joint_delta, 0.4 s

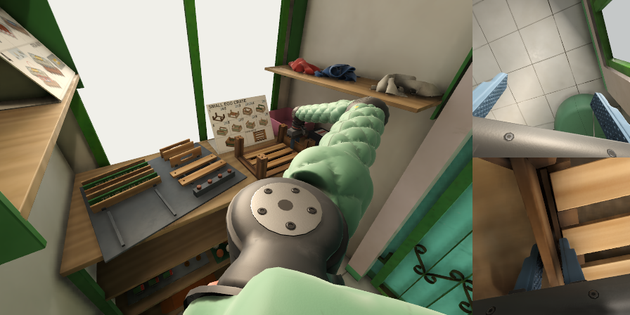R joints 87 114 -115 56 107 -68 -20, 67 -1182 38, 0 0 -100, 67 74 0, 22. L joints -15 76 -3 137 58 -91 60, 456 466 51, 6 17 -98, 25 -96 -15, 110. Torso joints 702. Base. Head -72 34. Camera 80 -88 660, 26 -78 -56, -95 -31 0

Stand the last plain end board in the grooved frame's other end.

R444527602539470459523500 L498500501500500501500500 B500500500
